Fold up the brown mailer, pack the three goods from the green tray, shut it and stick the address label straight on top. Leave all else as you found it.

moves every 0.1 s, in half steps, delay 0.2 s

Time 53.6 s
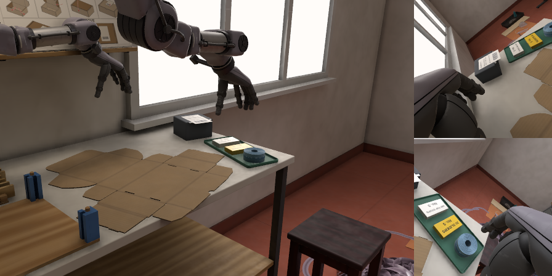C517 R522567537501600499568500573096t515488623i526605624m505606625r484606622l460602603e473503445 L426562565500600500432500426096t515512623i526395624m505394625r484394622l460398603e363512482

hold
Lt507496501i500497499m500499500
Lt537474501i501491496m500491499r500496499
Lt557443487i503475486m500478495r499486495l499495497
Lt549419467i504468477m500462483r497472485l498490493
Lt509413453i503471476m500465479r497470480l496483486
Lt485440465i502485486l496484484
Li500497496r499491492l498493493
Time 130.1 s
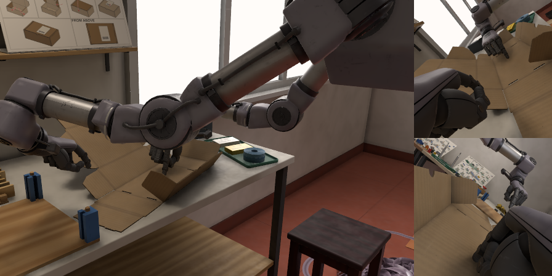C517 R472613521477589461455455423000t521544581i521549625m505543574r489540566l473537560e560566523 L421594463506598520470521407000t532422594i526390622m505460564r489462558l473463554e487545417

R520534511 B502503498
hold
Ri498475486
R516534510
Ri498473485
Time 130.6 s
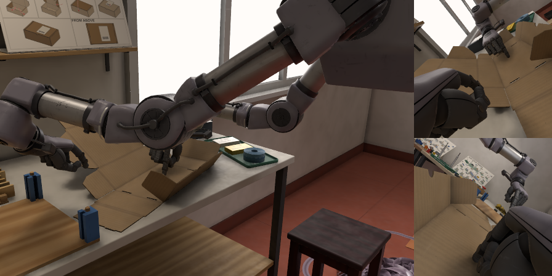C517 R472613521477589461455455423000t521544581i521549625m505543574r489540566l473537560e560566523 L420594463506598520469521407000t532422594i526390622m505460564r489462558l473463554e485545417

hold
hold
R515532507 L508520493500488500500
Ri498472484 L512536484500476500500
L518544481500474498500
L513542487502476498500
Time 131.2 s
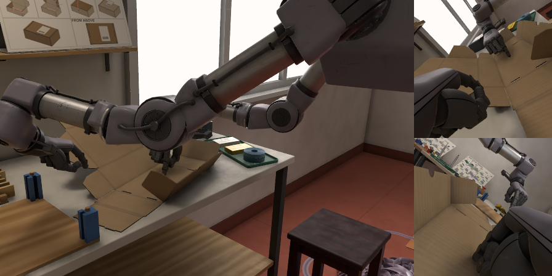C517 R472613521477589461455455423000t521544581i521549625m505543574r489540566l473537560e560566523 L421597462505598520475520405000t532422594i526390622m505460564r489462558l473463554e489550414

L494538501500484500500
L474536515500494500500
Ri498472484 L468526524
L475524521
Ri498472483 L481522520
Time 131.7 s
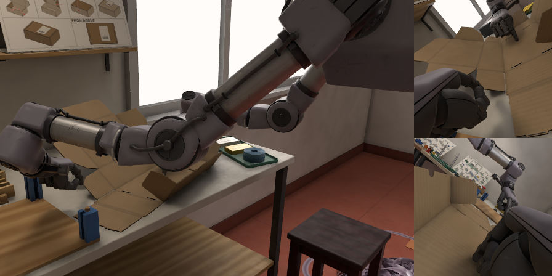C517 R472613521477589461455455423000t521544581i521549625m505543574r489540566l473537560e560566523 L417607462503598521489521403000t532422594i526390622m505460564r489462558l473463554e487547415

Ri498472483 L499514524
L516510530
L525514534
L523506536
Ri498472483 L533494516500506500500
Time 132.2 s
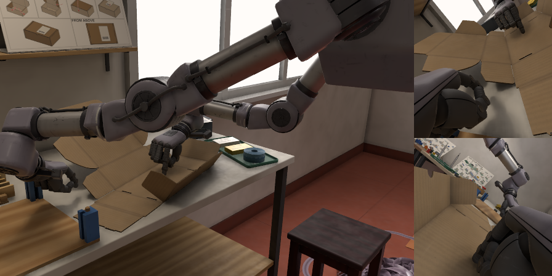C517 R472613521477589461455455423000t521544581i520548625m505543574r489540566l473537560e560566523 L416611469503598521489521403000t532422594i526390622m505460564r489462558l473463554e483540422

L550482495500514500500
Ri498471483 L563480491500516500500i500499499
L571488501500512498500
L564496516507504497500
L549502521513496495500
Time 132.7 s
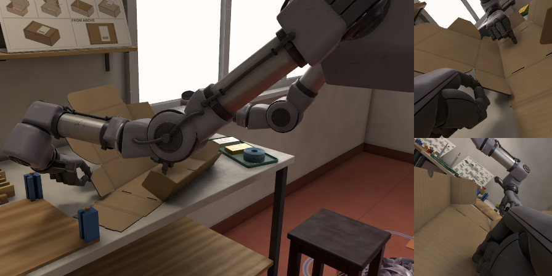C517 R472613521477589461455455423000t521544581i520547625m505543574r489540566l473537560e560566523 L426606470503598521481521404000t532422594i526390622m505460564r489462558l473463554e496556418

L540508523518492494500
L538508523517492496500
L537508527513486499500
Ri498473484 L535508528506480499500
L533506528502478498500
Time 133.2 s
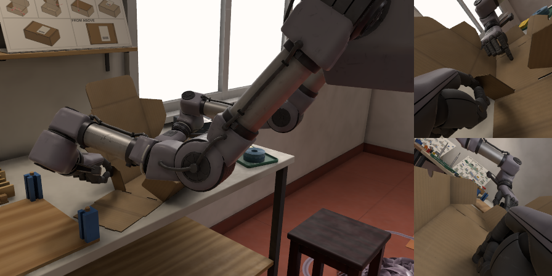C517 R472613521477589461455455423000t521544580i520547624m505543574r489540566l473537560e560566523 L437606476504594533489534406000t532422594i526392622m505460564r489462558l473463554e507565414

Ri498474484 L530506529500478500500
L529512537500476500500i500497499
L529520543500472500500
L519528543500472500500i500497499
L510532539500476500500
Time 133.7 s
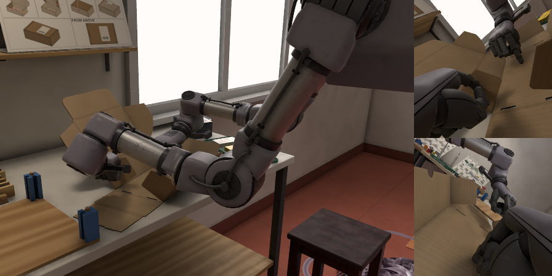C517 R472613521477589461455455423000t521544581i520548625m505543574r489540566l473537560e560566523 L443608483497594534508535407000t532422594i526390621m505460564r489462558l473463554e522572418

L502512511498494500500
Ri498472483 L499484475498512502500
L495468458500522502500i500501501
Ri498471483 L495468456500524500500
Ri498471483 L484476460498524498500i500502501
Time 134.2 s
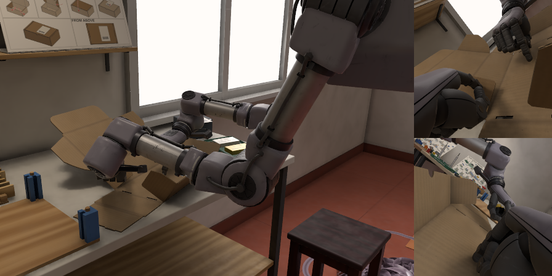C517 R472613521477589461455455423000t521544581i521549625m505543574r489540566l473537560e560566523 L444608484495594534512534407000t532422594i527388620m505460564r489462558l473463554e522572418

L472486461497522497500
Ri498471482 L465492464496522499500
L467492464496522499500
L476472468498516500500
Ri498471482 L487452475502510498500
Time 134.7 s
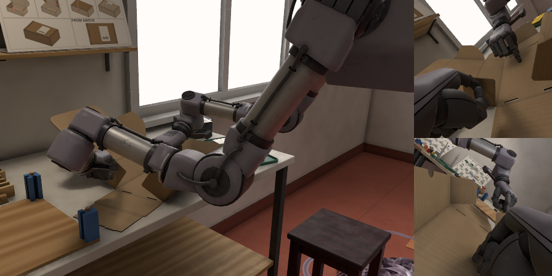C517 R472613521477589461455455423000t521544581i520548625m505543574r489540566l473537560e560566523 L437604474502595532494532405000t532422594i526390621m505460564r489462558l473463554e507565411

L494444480504506499500
L496446483504504499500
L498466489
L501490496
hold
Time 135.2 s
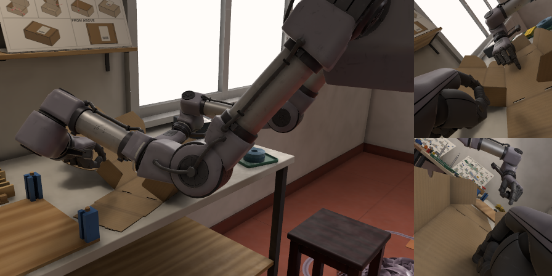C517 R472613521477589461455455423000t521544581i520547625m505543574r489540566l473537560e560566523 L432591467504594533486534407000t532422594i526390621m505460564r489462558l473463554e501561406

hold
L505502503
hold
hold
L505502505
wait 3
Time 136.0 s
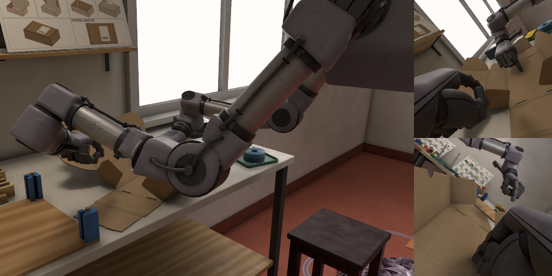C517 R472613521477589461455455423000t521544581i520547625m505543574r489540566l473537560e560566523 L432590467505594534486534407000t532422594i526390621m505460564r489462558l473463554e500561406

Lt501500500i500499499
Lt509496499i501490495m500504512r500501505l500501501
Lt518488495i502483490m500484548r501498532l501503512
Lt520482488i503474481m500430559r498461560l498485542
Lt515481482m500391526r492403540l488440545
Lt504485484m500410493r491398504l482414515
Lt503493491i501493493
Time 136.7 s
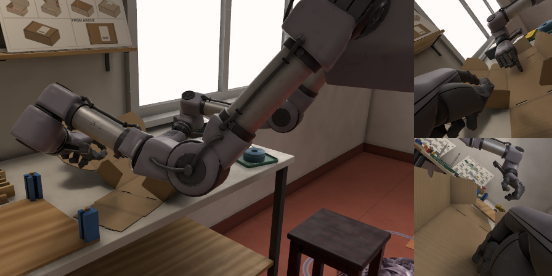C517 R472613521477589461455455423000t521544581i520547625m505543574r489540566l473537560e560566523 L432590467505594533486534407000t555408587i529367607m505420626r488445611l473460586e500561406

Lt498497497m500489491l494474486
Lt497498499m500493493r499494494l498493493
L510504510500500492500t497499500m500494493l499496496
L521510527496496479500
L526514540494494470500
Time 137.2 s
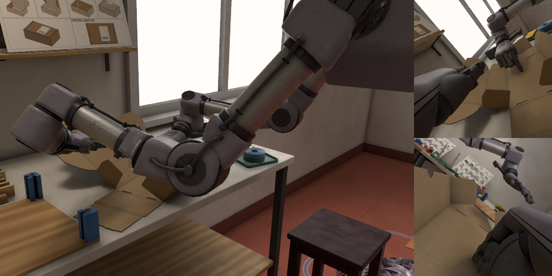C517 R472613521477589461455455423000t521544581i520547625m505543574r489540566l473537560e560566523 L432590467506594533487534407029t556396574i530357597m505349605r480356599l456381588e500561407

L529514545494494464500
L527514545494494464500
L525512544495492466500
L523512544495492466500
L521512544493494466500
